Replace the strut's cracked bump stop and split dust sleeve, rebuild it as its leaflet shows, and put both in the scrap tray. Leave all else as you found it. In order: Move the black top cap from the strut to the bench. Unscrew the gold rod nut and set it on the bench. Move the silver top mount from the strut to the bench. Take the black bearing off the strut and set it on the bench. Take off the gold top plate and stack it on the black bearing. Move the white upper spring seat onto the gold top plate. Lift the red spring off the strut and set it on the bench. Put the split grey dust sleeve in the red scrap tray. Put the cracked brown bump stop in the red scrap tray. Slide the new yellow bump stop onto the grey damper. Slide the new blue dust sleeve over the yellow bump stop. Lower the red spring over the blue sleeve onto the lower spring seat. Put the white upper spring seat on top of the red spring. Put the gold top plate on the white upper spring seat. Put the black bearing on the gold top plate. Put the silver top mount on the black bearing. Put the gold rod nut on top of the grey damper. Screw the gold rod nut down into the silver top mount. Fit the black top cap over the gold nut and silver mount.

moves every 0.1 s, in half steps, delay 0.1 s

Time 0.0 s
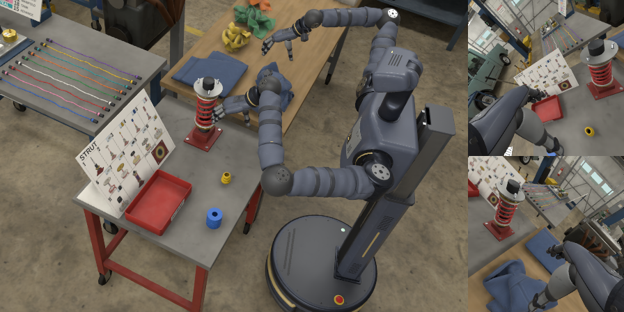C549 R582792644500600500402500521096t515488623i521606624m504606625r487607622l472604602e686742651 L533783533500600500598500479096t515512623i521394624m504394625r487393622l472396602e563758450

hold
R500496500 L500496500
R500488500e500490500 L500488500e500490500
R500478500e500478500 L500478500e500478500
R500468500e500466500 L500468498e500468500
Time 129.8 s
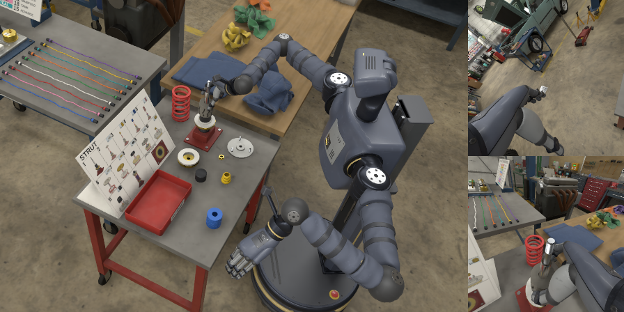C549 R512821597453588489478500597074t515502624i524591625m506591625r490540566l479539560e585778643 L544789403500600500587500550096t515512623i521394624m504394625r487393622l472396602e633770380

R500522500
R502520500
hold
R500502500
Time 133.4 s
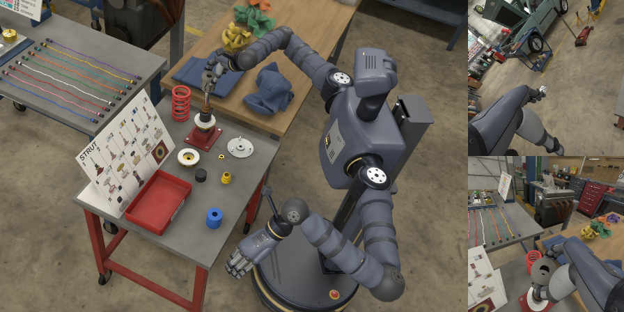C549 R512789597453588489478500597052t515513624i524580625m506580625r490543556l478542550e583769642 L544789403500600500587500550096t515512623i521394624m504394625r487393622l472396602e633769380

R495426489500494500500e493454489
R490438477500492500500e491448485
R482468454500488500500e482452476
R472496435500486502500e471468469
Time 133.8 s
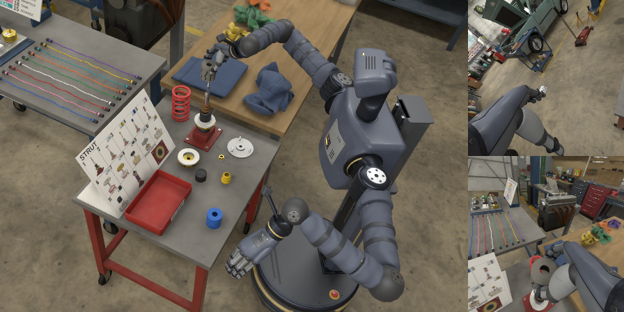C549 R510774593454588487473500596052t515513624i524580625m506580625r490543556l478542550e581759639 L544789403500600500587500550096t515512623i521394624m504394625r487393622l472396602e633770380

R466524420500484502500e460486462
R462542414500482500500
R464552414500482500500
R466556418500482500500
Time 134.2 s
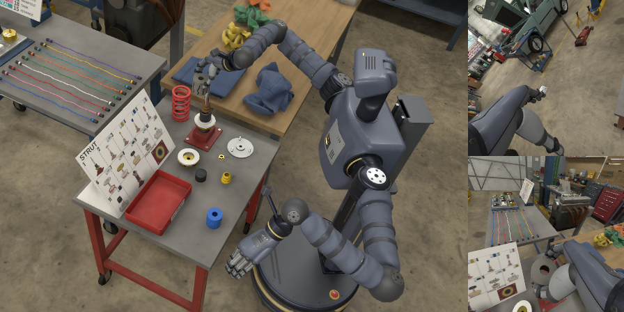C549 R503780575456588481461500592052t515513624i524580625m506580625r490543556l478542550e573755631 L544789403500600500587500550096t515512623i521394624m504394625r487393622l472396602e633770380

R466560418500482502500
R466562420500480502500e462520456
R468564420500480500500e464520454
R467564422498482500500e465524450
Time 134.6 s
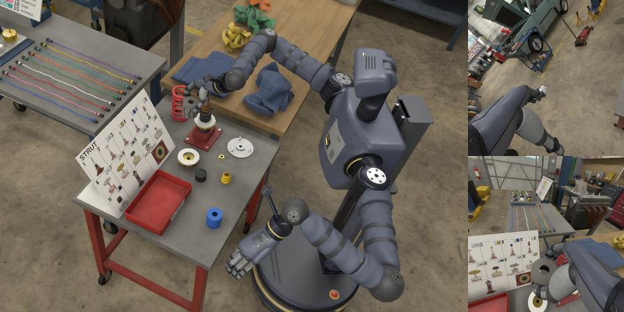C549 R495794557459588476448499586052t515513624i524580625m506580625r490543556l478542550e563759621 L544789403500600500587500550096t515512623i521394624m504394625r487393622l472396602e633769380

R469566423498482500500e467536451
R469566425500482502500e469540449
R467566424500480502500
R467566424500480500500
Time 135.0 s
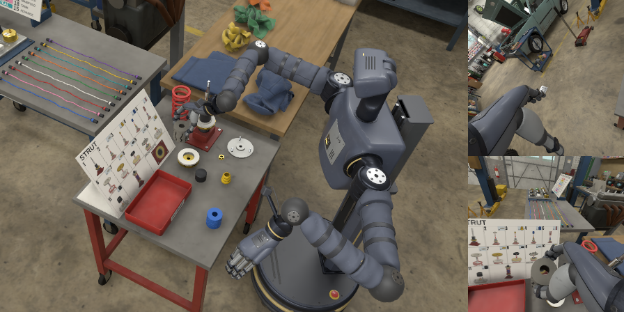C549 R488808540463588470437500578052t515513624i524580625m506580625r490543556l478542550e556766610 L544789403500600500587500550096t515512623i521394624m504394625r487393622l472396602e633770380

R467568424500482500500
R467568424498482502500
R469568425498482502500e484532440
R469568427500482502500
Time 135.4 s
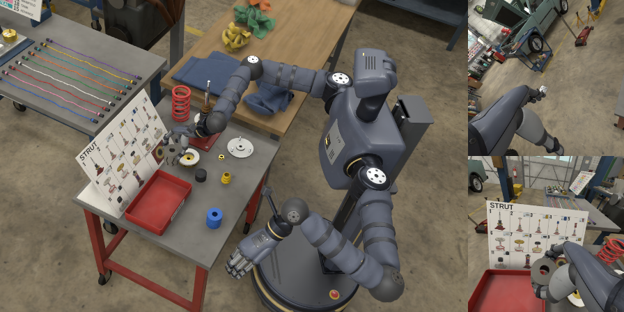C549 R481823523468588465427500568052t515513624i524580625m506580625r490543556l478542550e551775597 L544789403500600500587500550096t515512623i521394624m504394625r487393622l472396602e633770380

R467568428500482502500
R469572429500482500500
R469572429500480500500
R469572431500480502500
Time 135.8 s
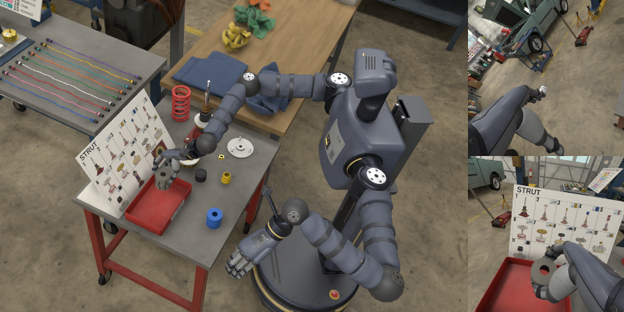C549 R475839506473588461418500557052t515513624i524580625m506580625r490543556l478542550e549783582 L544789403500600500587500550096t515512623i521394624m504394625r487393622l472396602e633770380

R472572439500484502500e508540422
R477570449500486502500e513536429
R485560468498490502500e513532451
R495550489
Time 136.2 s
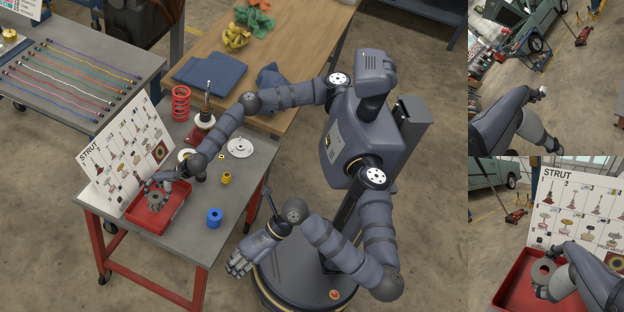C549 R470855493478588458411500546052t515513624i524580625m506580625r490543556l478542550e551792566 L544789403500600500587500550096t515512623i521394624m504394625r487393622l472396602e633769380

R498534502500498500500
R498522502
R500512502
hold
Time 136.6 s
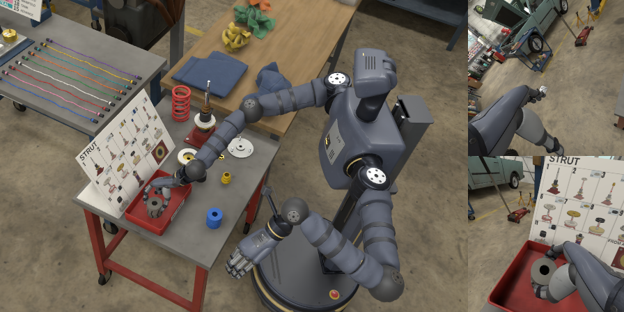C549 R469862493479588457411500545052t515513624i524580625m506580625r490543556l478542550e552796561 L544789403500600500587500550096t515512623i521394624m504394625r487393622l472396602e633770380

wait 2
Rt499506500i500498500m500497500
Rt499500500i499500500m500499500
Rt500498500i500502500m500502500
Rt500497500i500503500m500503500
Rt500497500i500504500m500504500
Rt500493500i500507500m500507500r500499502l500499501
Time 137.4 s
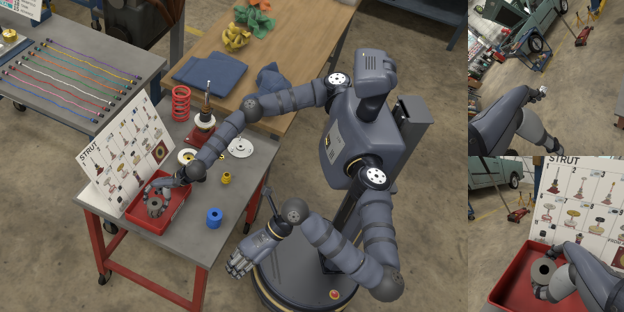C549 R469862493479588457411500545056t516511624i523582625m507583625r490543556l478542550e552797561 L544789403500600500587500550096t515512623i521394624m504394625r487393622l472396602e633770380

Rt500492500i500508500m500508500r500497503l501498505
Rr500498506l500499504
Rr500499504l501498504
Rl500499504
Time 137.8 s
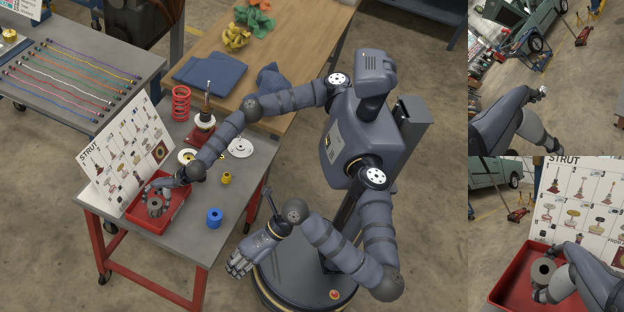C549 R469862493479588457411500545072t515504625i524590626m507591625r490540559l478540554e553797561 L544789403500600500587500550096t515512623i521394624m504394625r487393622l472396602e633770380

R500488500r500501504l501499504
R500470500
R502454504500502500500
R505446511500506500500r500500502l500500501
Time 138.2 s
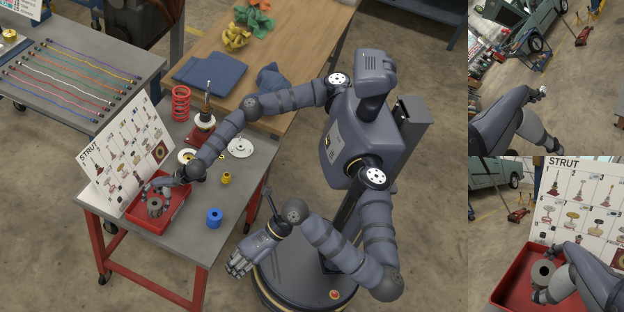C549 R469859493478588457411500545074t515502625i524591626m507591625r490541564l479539558e552795562 L544789403500600500587500550096t515512623i521394624m504394625r487393622l472396602e633770380

R510440525500510500500r500499501e488462541
R520436546500514500500e488458561
R528432565500518500500e491458575
R531430573498520500500e496460580
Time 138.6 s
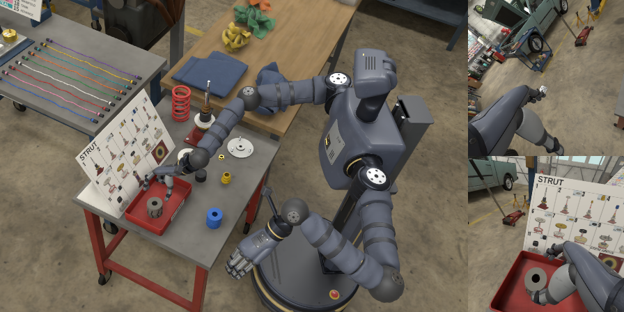C549 R471846498475588459414500551074t515502624i524591626m507591625r490541566l479539559e549788572 L544789403500600500587500550096t515512623i521394624m504394625r487393622l472396602e633770380

R533432578498522500500e499462572
R533436578500522498500
R535438578500520498500
R535438578500520498500
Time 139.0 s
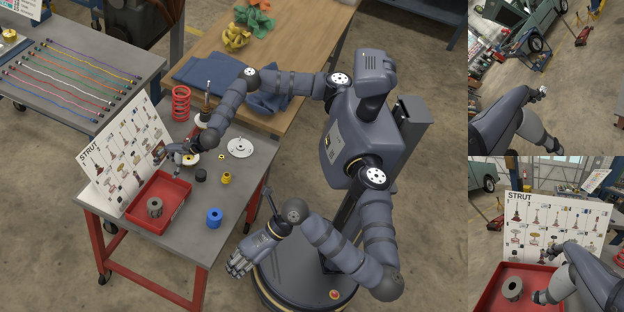C549 R478831515468587463424500564074t515502624i524591626m507591625r490540566l479539559e549780588 L544789403500600500587500550096t515512623i521394624m504394625r487393622l472396602e633770380

R534438580500522500500e516462564
R534440582500522500500
R534440582500520498500
R534440580500520498500
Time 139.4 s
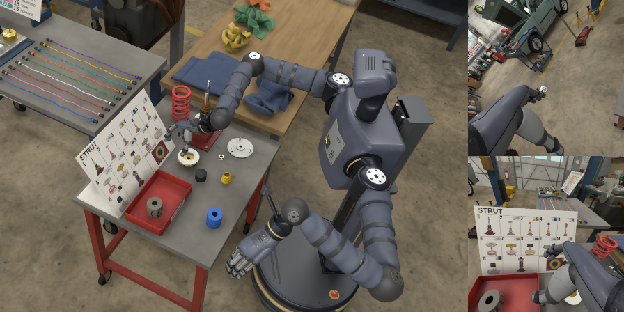C549 R485817533462587468435500576074t515502624i524591626m507591625r490540566l479539559e553772602 L544789403500600500587500550096t515512623i521394624m504394625r487393622l472396602e633770380

R534440580500522498500
R534442582500522498500e529466551
R534442582500522500500
R534442584500522500500
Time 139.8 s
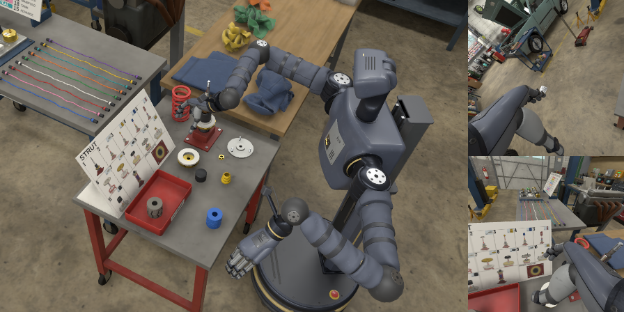C549 R493804550458587474447500585074t515502624i524591626m507591625r490540566l479539559e559766615 L544789403500600500587500550096t515512623i521394624m504394625r487393622l472396602e633770380

R534444584500522498500
R536448584500520498500
R536452586502520500500
R536454588502522500500e545484549
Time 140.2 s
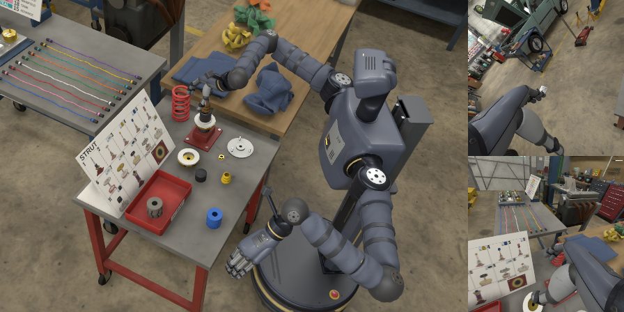C549 R500792569454587481461500592074t515502624i524591626m507591625r490540566l479539559e567762626 L544789403500600500587500550096t515512623i521394624m504394625r487393622l472396602e633770380

R537462590500522498500e550482547
R537474590500522498500
R533498578500518500500
R523526554500516500500
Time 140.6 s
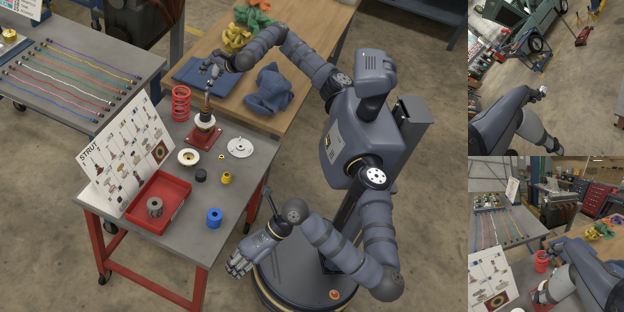C549 R508784589452587489477500597074t515502624i524591626m507591625r490540566l479539559e577760636 L544789403500600500587500550096t515512623i521394624m504394625r487393622l472396602e633770380

R513554533500512500500
R505574513500506500500
R500586502
R500592500e500524500
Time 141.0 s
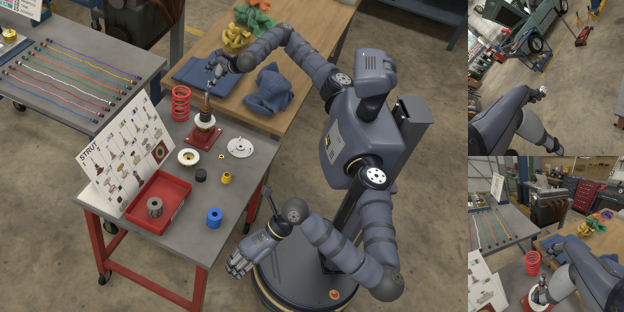C549 R512794597451587492485500599074t515502624i524591626m507592625r490540566l479539559e583765641 L544789403500600500587500550096t515512623i521394624m504394625r487393622l472396602e633770380

R502586500
R502572500500500500500
R502556500
R500540500
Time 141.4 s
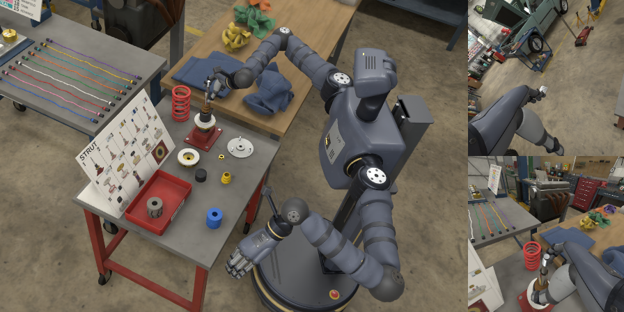C549 R512813597451587493485500599074t515502624i524591626m507592625r490540566l479539559e583770642 L544789403500600500587500550096t515512623i521394624m504394625r487393622l472396602e633769380

R500524498
hold
R500500500
hold
